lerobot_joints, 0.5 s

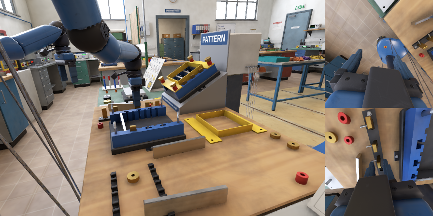R joints -27 17 68 0 -85 63, 481 -9 64, 0 0 -100, -58 -81 0, 26. L joints 18 -13 122 0 -110 -18, 336 299 176, 0 0 -100, 0 -100 0, 94. Torso joints 845. Base. Camera -64 -588 313, 74 58 -34, 60 -80 -4
{"right_j1.pos": -27.2, "right_j2.pos": 16.7, "right_j3.pos": 68.2, "right_j4.pos": 0.1, "right_j5.pos": -85.1, "right_j6.pos": 62.6, "right_grip.pos": 28, "left_j1.pos": 18.0, "left_j2.pos": -12.5, "left_j3.pos": 122.1, "left_j4.pos": 0.1, "left_j5.pos": -109.5, "left_j6.pos": -18.0, "left_grip.pos": 100, "t1.pos": 845.0, "forward.pos": 0.0, "left.pos": 0.0, "turn_left.pos": 0.0}

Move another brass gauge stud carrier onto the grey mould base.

{"right_j1.pos": -27.2, "right_j2.pos": 17.0, "right_j3.pos": 66.7, "right_j4.pos": 0.1, "right_j5.pos": -83.9, "right_j6.pos": 62.6, "right_grip.pos": 0, "left_j1.pos": 18.0, "left_j2.pos": -12.5, "left_j3.pos": 122.1, "left_j4.pos": 0.1, "left_j5.pos": -109.5, "left_j6.pos": -18.0, "left_grip.pos": 100, "t1.pos": 845.0, "forward.pos": 0.1, "left.pos": -0.2, "turn_left.pos": 0.0}
